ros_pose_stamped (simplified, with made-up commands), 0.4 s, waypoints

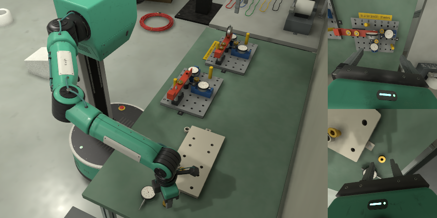R 731 -507 47, 0 0 -100, 78 -62 0, 46. L 551 501 273, 0 0 -100, 0 100 0, 110. Base. Camera 1019 -975 1028, -38 60 -71, 85 53 0
right_pose: {position: {x: 0.7307, y: -0.5074, z: 0.0470}, orientation: {x: -0.901, y: -0.434, z: 0.002, w: 0.001}}
right_gripper: {position: 0.0464}
left_pose: {position: {x: 0.5513, y: 0.5013, z: 0.2728}, orientation: {x: 0.001, y: -1.000, z: 0.000, w: 0.001}}
left_gripper: {position: 0.1100}
base: {forward: 0.0000, left: 0.0000, turn_left: 0.000}

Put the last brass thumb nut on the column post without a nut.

right_pose: {position: {x: 0.7297, y: -0.5066, z: 0.0143}, orientation: {x: -0.901, y: -0.434, z: 0.001, w: 0.001}}
left_pose: {position: {x: 0.5512, y: 0.5012, z: 0.2729}, orientation: {x: 0.000, y: -1.000, z: 0.000, w: 0.001}}
base: {forward: 0.0002, left: 0.0001, turn_left: 0.000}
